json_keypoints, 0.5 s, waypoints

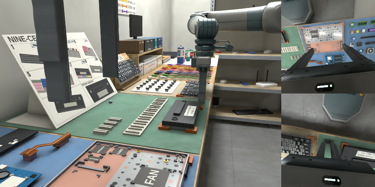R 402 -137 16, 0 -1 -100, -1 100 -1, 19. L 530 496 215, 0 0 -100, 0 100 0, 128. Base. Camera 376 781 277, 27 -93 -26, -96 -28 -1
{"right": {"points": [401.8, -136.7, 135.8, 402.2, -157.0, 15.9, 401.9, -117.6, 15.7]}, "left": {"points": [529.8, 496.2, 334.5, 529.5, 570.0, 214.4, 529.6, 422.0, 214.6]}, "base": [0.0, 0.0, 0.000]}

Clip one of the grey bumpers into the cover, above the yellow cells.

{"right": {"points": [402.6, -135.5, 155.5, 403.0, -150.0, 35.6, 402.8, -122.4, 35.5]}, "left": {"points": [530.0, 496.2, 334.4, 529.7, 570.0, 214.3, 529.8, 422.0, 214.5]}, "base": [-0.1, -0.1, 0.000]}
